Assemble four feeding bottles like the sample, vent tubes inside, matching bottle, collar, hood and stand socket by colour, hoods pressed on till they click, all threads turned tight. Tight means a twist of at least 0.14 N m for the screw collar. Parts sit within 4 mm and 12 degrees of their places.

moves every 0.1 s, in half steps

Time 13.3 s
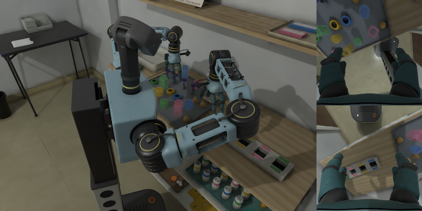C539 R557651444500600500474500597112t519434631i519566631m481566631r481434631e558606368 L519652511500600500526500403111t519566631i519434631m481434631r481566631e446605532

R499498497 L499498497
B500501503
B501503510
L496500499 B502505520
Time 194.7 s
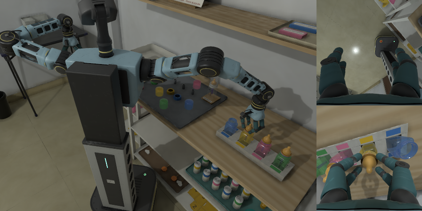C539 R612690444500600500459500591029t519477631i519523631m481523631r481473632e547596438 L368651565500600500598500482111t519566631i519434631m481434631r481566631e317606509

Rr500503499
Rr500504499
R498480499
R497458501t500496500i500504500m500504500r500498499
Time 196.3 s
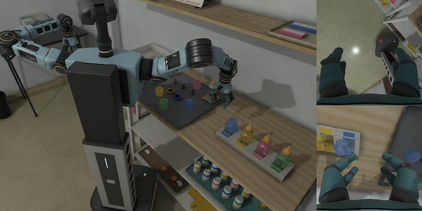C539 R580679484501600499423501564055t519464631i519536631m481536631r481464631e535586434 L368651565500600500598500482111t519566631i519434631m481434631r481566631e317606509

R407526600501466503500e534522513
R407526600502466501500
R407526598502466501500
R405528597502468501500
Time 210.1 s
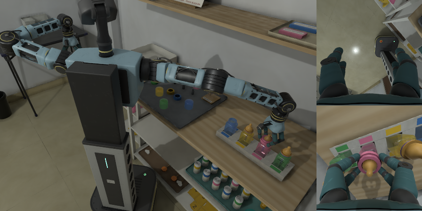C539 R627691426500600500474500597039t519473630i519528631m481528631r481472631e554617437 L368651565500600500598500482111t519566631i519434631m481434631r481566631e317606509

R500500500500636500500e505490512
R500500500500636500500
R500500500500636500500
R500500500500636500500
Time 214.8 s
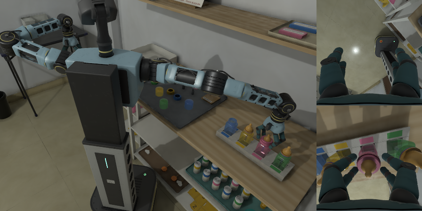C539 R627692426500600500555500416054t518465631i519536631m481535631r481465631e554619436 L368651565500600500598500482111t519566631i519434631m481434631r481566631e317606509

R498498499500364500500
R499498502500364500500
R500498500500364500500
R498498499500364500500
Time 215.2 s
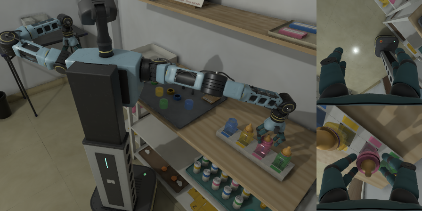C539 R628692426500600500598500482054t518465631i519536631m481535631r481465631e554620436 L368651565500600500598500482111t519566631i519434631m481434631r481566631e317606509

R498498499500364500500
R498498499500364500500
R498498499500372500500
R498498499500390500500e500500500
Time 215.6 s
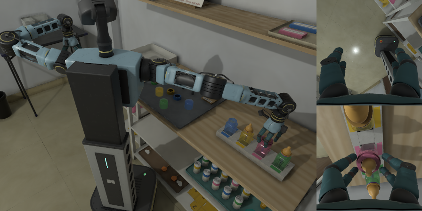C539 R628692426500600500582500557054t518465631i519536631m481535631r481465631e553622434 L368651565500600500598500482111t519566631i519434631m481434631r481566631e317606509

R497498501500420500500
R497500501500456500500
hold
hold
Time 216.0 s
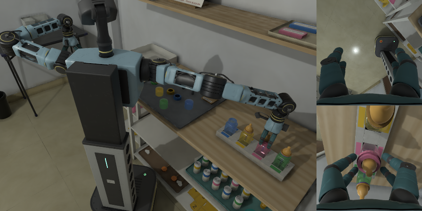C539 R627692426500600500564500577054t518465631i519536631m481535631r481465631e553622434 L368651565500600500598500482111t519566631i519434631m481434631r481566631e317606509

R500498500t500505500i500495500m500495500r500505500
hold
Rt500505500i500495500r500505500
Rt500505500i500495500m500495500r500505500
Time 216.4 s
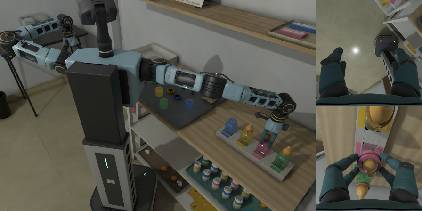C539 R628692426500600500564500577046t518470631i519532631m481531631r481469631e553622435 L368651565500600500598500482111t519566631i519434631m481434631r481566631e317606509

Rt500499500i500500501r500505500
Rt500499500m500496500r500505500
Rm500501500r500502500
Rt500507499i500490498m500492499r500509498
Rt500513497i500481495m500483496r500517495
Rt500517496i500475492m500476493r500524492
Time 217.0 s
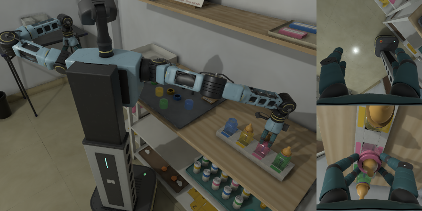C539 R628692426500600500564500577043t518471631i519530631m481528631r481473631e553622435 L368651565500600500598500482111t519566631i519434631m481434631r481566631e317606509

R498498499500514500500t500515496
R498500499500540500500i500477493
R498500499500574500500
R497500501500604500500
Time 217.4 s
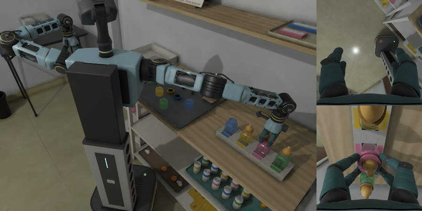C539 R628692426500600500578500563041t519472630i519529631m481527631r481474631e553622435 L368651565500600500598500482111t519566631i519434631m481434631r481566631e317606509

R497500501500624500500
R497500501500632500500
R500500500500636500500
R500500500501636498500
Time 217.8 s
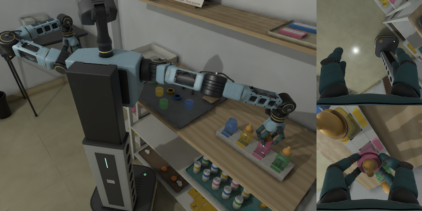C539 R627692426500600500600500493041t519472630i519529631m481527631r481474631e553621435 L368651565500600500598500482111t519566631i519434631m481434631r481566631e317606509

R500500500501636498500e503488505
R498500499501636498500
R500502500500636500500
R500500500500638500500
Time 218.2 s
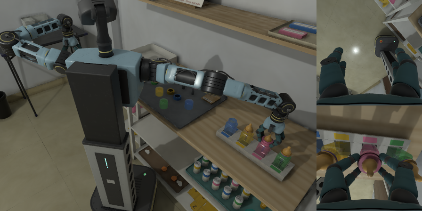C539 R627692426500600500563500423041t519472630i519529631m481527631r481474631e554619436 L368651565500600500598500482111t519566631i519434631m481434631r481566631e317606509

R500500500500638500500
R500502500501638498500
R500502500501636498500e501484509
R500500500501636498500
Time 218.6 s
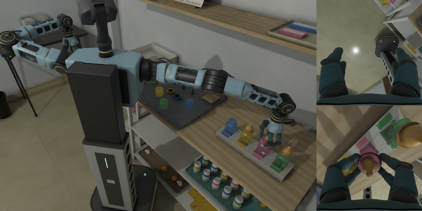C539 R627693426500600500487500401041t519472630i519529631m481527631r481474631e555618437 L368651565500600500598500482111t519566631i519434631m481434631r481566631e317606509

R500500500501636498500
R500500500500636500500
R500500500500626500500
R500500500500610500500
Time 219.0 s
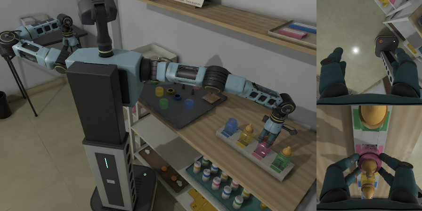C539 R627693426499600500420500440041t519472630i519529631m481527631r481474631e556616439 L368651565500600500598500482111t519566631i519434631m481434631r481566631e317606509

R500500500499580497500
R501500498499544497500
hold
R501500498500504500500
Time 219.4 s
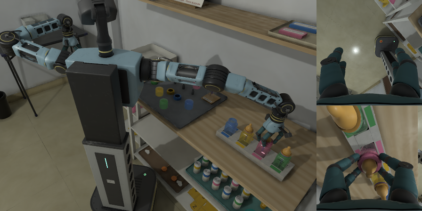C539 R627693426500600500404500472041t519472630i519529631m481527631r481474631e556615440 L368651565500600500598500482111t519566631i519434631m481434631r481566631e317606509

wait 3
Rt500507498i500488497m500488497r500511497
Rt500501500i500501500m500501500r500501500
Rt500498500i500502500m500502500r500498500
Rt500496500i500504500m500504500r500496500
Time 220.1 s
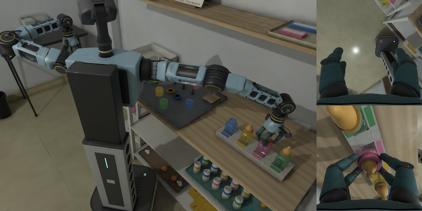C539 R627693426499600500404499472044t519471630i519532631m481529631r481473631e556616440 L368651565500600500598500482111t519566631i519434631m481434631r481566631e317606509

Rt500494500i500505500m500506500r500492500
Rt500494500i500505500m500506500r500491500
Rt500497500i500502500r500494500
Rm500502500
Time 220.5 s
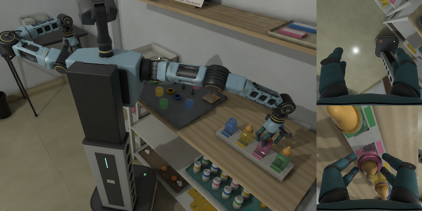C539 R628693426500600500404500472055t519465630i519536631m481535631r481465631e556616440 L368651565500600500598500482111t519566631i519434631m481434631r481566631e317606509

R498498499501486498500
R498498499500460500500
R498498499500428500500
R500498500500398500500t500500501
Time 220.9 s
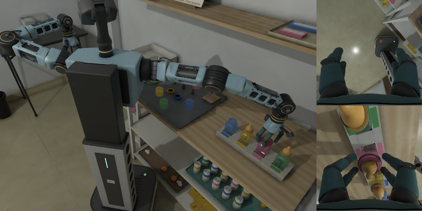C539 R627693426500600500411500454055t519465630i519536631m481535631r481465631e556616439 L368651565500600500598500482111t519566631i519434631m481434631r481566631e317606509

R498498499500380500500
R497498501500370500500
R497498501500368500500
R498498499500368500500e497506495
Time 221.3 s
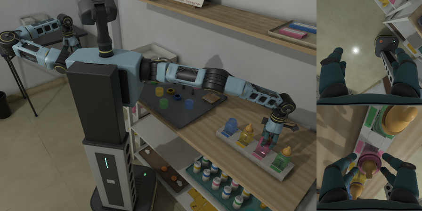C539 R627693426500600500466500406055t519465631i519536631m481535631r481465631e555618438 L368651565500600500598500482111t519566631i519434631m481434631r481566631e317606509

R498498499501368498500
R500498500501368498500
R500498500500368500500
R498500499500366500500
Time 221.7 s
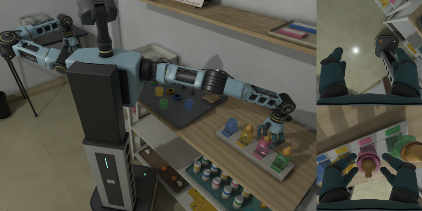C539 R628693426500600500542500409055t519465631i519536631m481535631r481465631e554619436 L368651565500600500598500482111t519566631i519434631m481434631r481566631e317606509

R498500499500366500500
R498498499500366500500
R498498499500368500500e500502500
R498498499500368500500
